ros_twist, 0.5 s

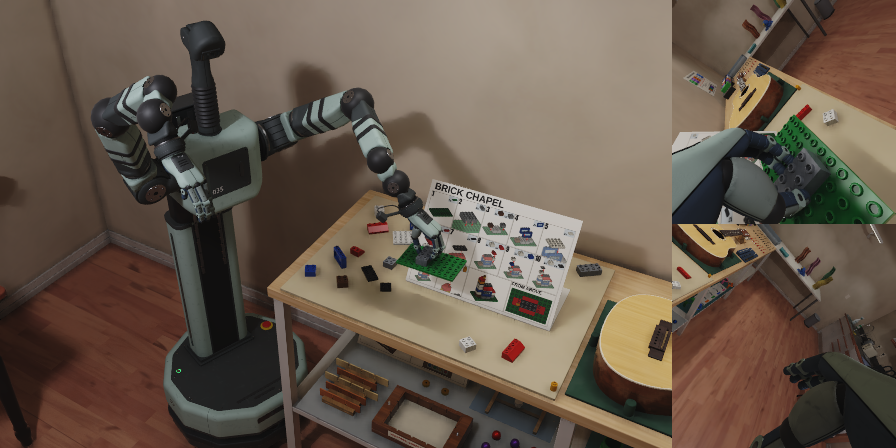R 513 -271 507, 0 0 -100, 100 8 0, 81, tips 13 -10 103, 18 89 104, 3 90 105, -11 90 102. L 648 282 190, 3 -1 -100, -93 -36 -2, 25, tips 13 -21 104, 20 -59 105, 4 -59 105, -9 -36 47. Base. Camera 1688 -781 1335, -65 49 -58, 61 79 -2

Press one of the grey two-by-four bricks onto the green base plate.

right_twist: {linear: {x: 0.000, y: -0.001, z: 0.000}, angular: {x: 0.00, y: 0.00, z: 0.00}}
right_gripper: {position: 0.081}
right_thumb: {thumb_x: 0.000, thumb_y: 0.000, thumb_z: 0.000}
right_index: {index_x: 0.000, index_y: 0.000, index_z: 0.000}
right_middle: {middle_x: 0.000, middle_y: 0.000, middle_z: 0.000}
right_ring: {ring_x: 0.000, ring_y: 0.000, ring_z: 0.000}
left_twist: {linear: {x: 0.044, y: -0.106, z: -0.189}, angular: {x: 0.01, y: -0.01, z: -0.03}}
left_gripper: {position: 0.010}
left_thumb: {thumb_x: 0.000, thumb_y: 0.000, thumb_z: 0.000}
left_index: {index_x: 0.000, index_y: 0.000, index_z: 0.000}
left_middle: {middle_x: 0.000, middle_y: 0.000, middle_z: 0.000}
left_ring: {ring_x: 0.000, ring_y: 0.000, ring_z: 0.000}
cmd_vel: {linear: {x: 0.000, y: 0.000}, angular: {z: 0.000}}
